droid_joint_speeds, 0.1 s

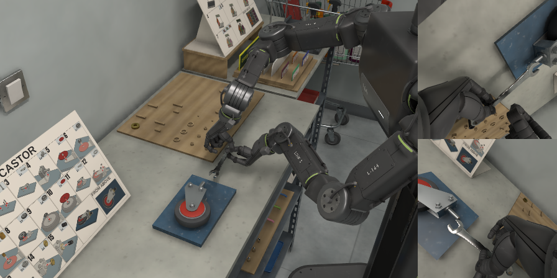R joints 63 39 -85 104 48 -80 95, 489 -124 92, -26 20 -94, 86 -40 -32, 16, tips 14 20 91, 14 59 92, 5 37 62, -8 34 55, -18 33 50. L joints 29 1 -78 87 -17 -63 -116, 467 -157 71, 91 -41 0, 0 0 100, 0, tips 14 -33 104, 20 -44 106, 7 -44 104, -8 -35 47, -18 -35 43. Torso joints 840. Base. Camera 580 904 938, -4 -79 -61, -100 5 0

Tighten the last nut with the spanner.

[0.44, -0.04, -0.33, -0.21, 0.08, 0.46, -0.57, 0.80, 0.000, 0.000, 0.000, 0.000, 0.000, 0.000, 0.000, 0.000, 0.000, 0.000, 0.000, 0.000, 0.000, 0.000, 0.000, 0.00, 0.00, 0.00, -0.01, 0.00, 0.01, 0.01, 1.00, 0.000, 0.000, 0.000, 0.000, 0.000, 0.000, 0.000, 0.000, 0.000, 0.000, 0.000, 0.000, 0.000, 0.000, 0.000, 0.003, 0.000, 0.000, 0.00]
